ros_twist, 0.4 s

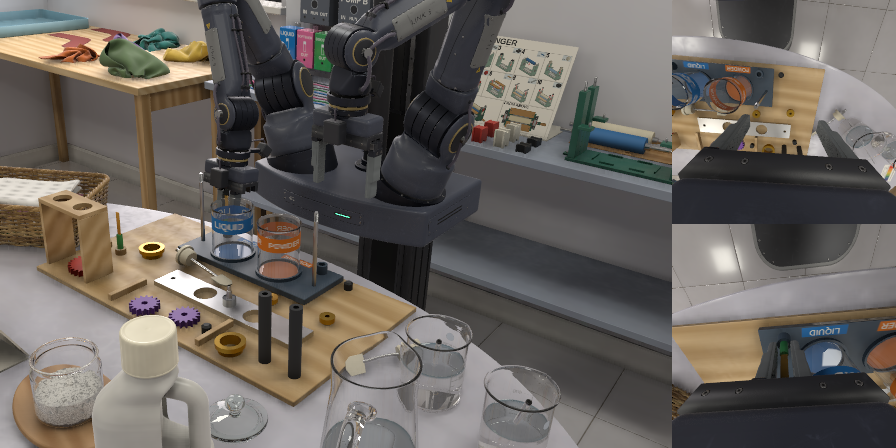R 329 -127 790, 15 0 -99, 0 100 0, 19. L 381 199 972, 0 0 -100, 0 100 0, 97. Base. Camera 1292 822 1385, -75 -52 -41, -59 81 5

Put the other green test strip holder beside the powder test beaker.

right_twist: {linear: {x: 0.000, y: -0.001, z: 0.043}, angular: {x: 0.00, y: 0.00, z: 0.00}}
right_gripper: {position: 0.019}
left_twist: {linear: {x: 0.003, y: 0.062, z: 0.001}, angular: {x: 0.00, y: 0.00, z: 0.00}}
left_gripper: {position: 0.097}
cmd_vel: {linear: {x: 0.000, y: 0.000}, angular: {z: 0.000}}
